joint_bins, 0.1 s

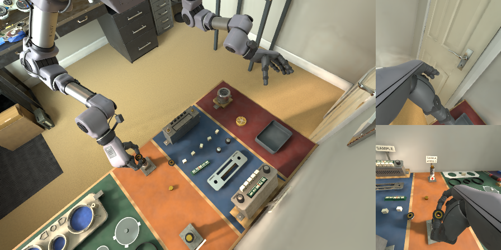R joints -35 32 120 13 -40 63, 341 -353 102, 19 43 -88, 86 -51 -6, 12, tips 15 26 108, 22 63 110, 5 43 69, -11 41 61, -27 39 55. L joints -12 7 122 153 55 -76, 496 254 191, 79 -21 -58, -26 -97 -1, 96, tips 15 12 123, 26 -105 124, 5 -106 125, -16 -106 122, -40 -102 103. Torso joints 648. Base. Camera 681 -345 778, -41 28 -87, 67 73 -8

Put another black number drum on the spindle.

130 125 128 126 123 130 26 128 128 128 128 128 128 128 128 128 128 128 128 128 128 128 128 128 128 128 128 128 255 128 128 128 128 128 128 128 128 128 128 128 128 128 128 128 128 128 128 128
